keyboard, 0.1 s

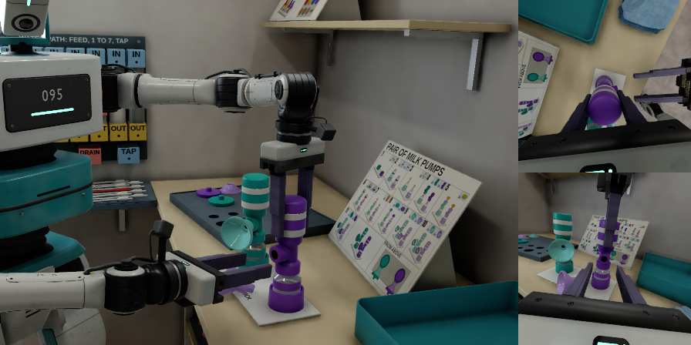R 1 410 926, 72 13 68, 68 0 -73, 56. L 71 357 993, 1 100 -2, -71 -1 -71, 59. Base. Camera 529, 1 25 97, 100 -3 0

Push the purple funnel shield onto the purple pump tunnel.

R> a4 s3 L> x13
